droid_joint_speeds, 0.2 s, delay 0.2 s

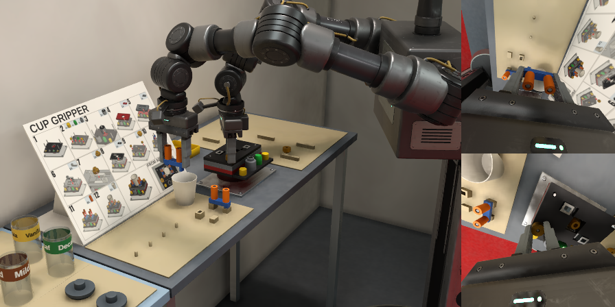R joints 107 -12 -110 70 -74 23 163, 537 55 93, 0 0 -100, 17 -99 0, 23. L joints 115 9 -133 59 -68 40 21, 661 219 150, 0 0 -100, 88 -47 0, 55. Torso joints 665. Base. Camera 455 1579 728, 5 -92 -38, -100 -5 0

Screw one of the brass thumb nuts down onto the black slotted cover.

[0.10, -0.02, -0.18, 0.08, 0.21, 0.13, -1.18, 0.70, 0.00, 0.00, 0.00, 0.01, 0.00, -0.01, 0.00, 0.56, 0.000, 0.000, 0.000, 0.00]
